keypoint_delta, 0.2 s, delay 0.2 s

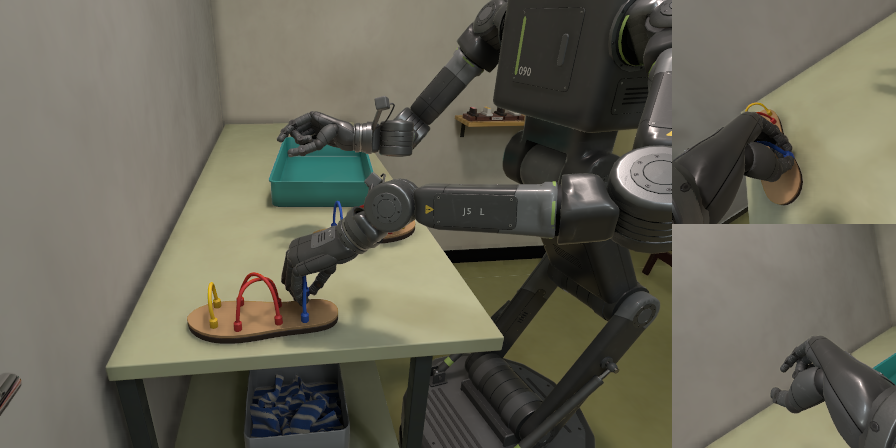R -95 235 884, -84 36 -41, -54 -47 70, 15, tips 15 25 125, 15 68 125, 6 43 74, -10 40 66, -22 39 59. L -45 411 626, -13 97 20, 99 13 0, 3, tips 15 -38 124, 21 -58 126, 3 -54 125, -12 -50 122, -28 -52 110. Base. Camera 454, 0 42 91, 100 -1 0

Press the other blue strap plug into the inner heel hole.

R500500500t500500500i500500500m500500500r500500500l500499499 L500500500496500500505501500t502481493i500512496m501505498r500500500l500501500 B500500500
